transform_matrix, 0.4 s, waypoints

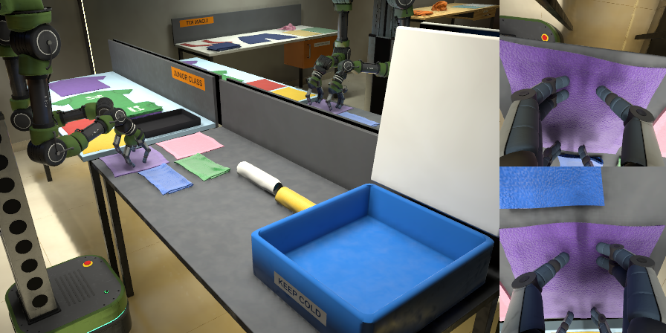R 412 -96 829, 0 0 -100, -100 0 0, 39, tips 0 -29 145, 12 28 146, -12 27 146. L 428 65 828, 0 0 -100, 100 0 0, 39, tips 0 29 145, 12 -27 146, -12 -28 147. Base. Camera -242 -1892 1644, 52 74 -42, 81 -59 -4
right matrix: 0.001 -1.000 -0.001 0.412 -1.000 -0.001 0.002 -0.096 -0.002 0.001 -1.000 0.829; gripper: 0.039; thumb: 0.000 -0.029 0.145; index: 0.012 0.028 0.146; middle: -0.012 0.027 0.146
left matrix: 0.002 1.000 -0.003 0.428 1.000 -0.002 -0.002 0.065 -0.002 -0.003 -1.000 0.828; gripper: 0.039; thumb: 0.000 0.029 0.145; index: 0.012 -0.027 0.146; middle: -0.012 -0.028 0.147
base: 0.000 0.000 0.000

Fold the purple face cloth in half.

right matrix: -0.007 -1.000 -0.001 0.412 -1.000 0.007 0.002 -0.096 -0.002 0.001 -1.000 0.821; middle: -0.012 0.028 0.146
left matrix: 0.002 1.000 0.000 0.428 1.000 -0.002 -0.003 0.065 -0.003 0.000 -1.000 0.821; index: 0.012 -0.028 0.146; middle: -0.012 -0.027 0.146
